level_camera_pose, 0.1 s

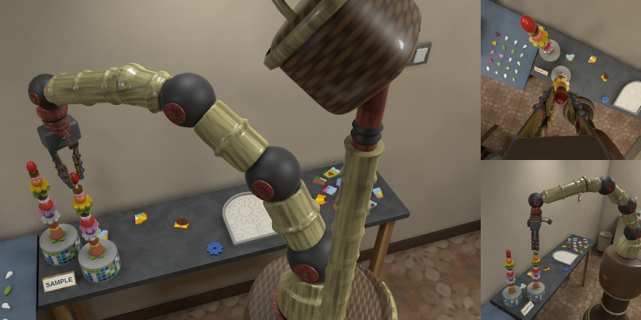R -476 895 1003, 0 100 1, 73 0 69, 26. Base. Camera 2047, -1 64 77, 100 1 0
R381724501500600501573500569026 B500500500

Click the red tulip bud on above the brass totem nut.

R381725501500600501573500569015
